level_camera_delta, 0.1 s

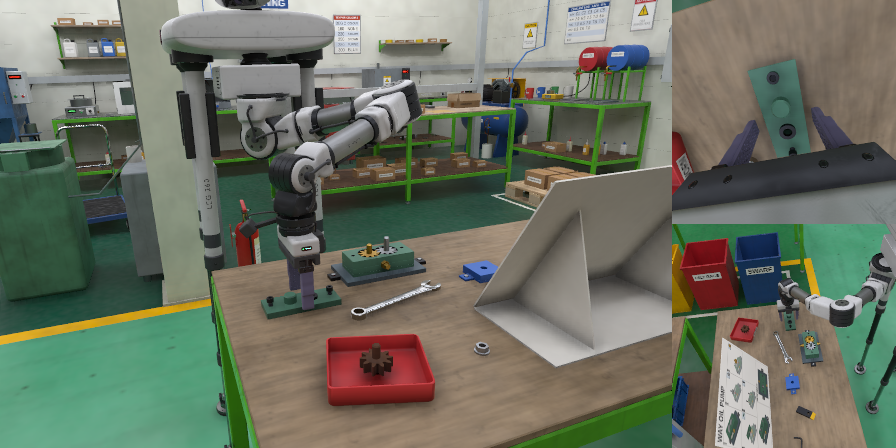R -76 387 774, 1 100 0, -35 1 94, 74. Base. Camera 414, -1 31 95, 100 3 0

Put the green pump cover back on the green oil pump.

R499509500500500500500 B500500500
